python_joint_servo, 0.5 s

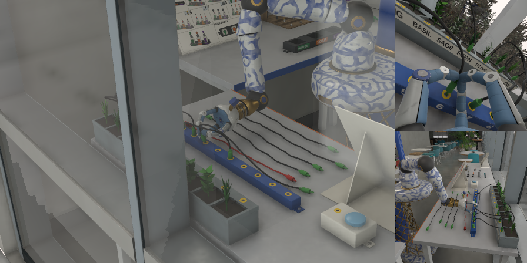R joints 40 72 23 114 -31 -75 66, 643 -99 74, 99 4 -12, 5 -100 5, 1, tips 0 -13 132, 2 2 134, -8 6 132. Torso joints 577. Base. Camera 1644 1354 1013, -50 -73 -47, -81 59 -5
arm.servo_j([0.704, 1.264, 0.393, 1.983, -0.537, -1.315, 1.153])
arm.gripper.move(0.001)
arm.move_thumb(0.000, -0.013, 0.132)
arm.move_index(0.002, 0.002, 0.134)
arm.move_middle(-0.008, 0.006, 0.132)
torso.move(0.577)
base.move(0.000, 0.000, 0.000)

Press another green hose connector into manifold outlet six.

arm.servo_j([0.714, 1.269, 0.383, 2.016, -0.550, -1.347, 1.142])
arm.gripper.move(0.000)
arm.move_thumb(0.000, -0.004, 0.127)
arm.move_index(-0.012, -0.006, 0.121)
arm.move_middle(0.002, -0.002, 0.123)
